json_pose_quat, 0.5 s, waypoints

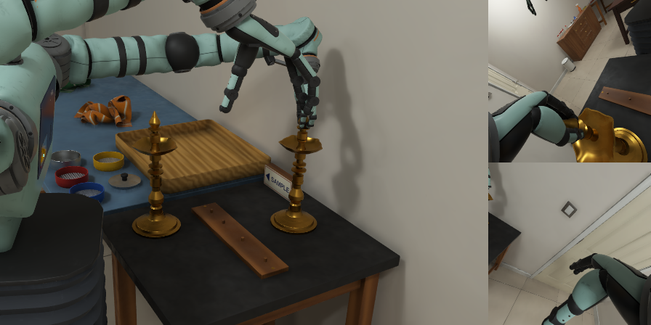R 416 -335 489, 0 0 -100, 100 0 0, 81, tips 13 -10 103, 18 89 104, 3 90 105. L 634 211 268, 0 0 -100, -3 100 0, 14, tips 14 -24 105, 18 -50 106, 3 -52 105. Base. Camera 263 -981 701, 18 90 -40, 98 -18 5
{"right": {"position": [0.416, -0.335, 0.489], "rotation": [0.001, -0.707, -0.707, 0.000], "gripper": 0.081, "thumb": [0.013, -0.010, 0.103], "index": [0.018, 0.089, 0.104], "middle": [0.003, 0.090, 0.105]}, "left": {"position": [0.634, 0.211, 0.268], "rotation": [0.001, 0.016, -1.000, 0.000], "gripper": 0.014, "thumb": [0.014, -0.024, 0.105], "index": [0.018, -0.050, 0.106], "middle": [0.003, -0.052, 0.105]}, "base": [0.000, 0.000, 0.000]}

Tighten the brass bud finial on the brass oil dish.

{"right": {"position": [0.416, -0.334, 0.490]}, "left": {"position": [0.634, 0.212, 0.268], "rotation": [0.003, 0.461, -0.888, -0.002], "gripper": 0.028, "thumb": [0.014, -0.017, 0.105], "index": [0.017, -0.061, 0.105], "middle": [0.003, -0.060, 0.105]}}
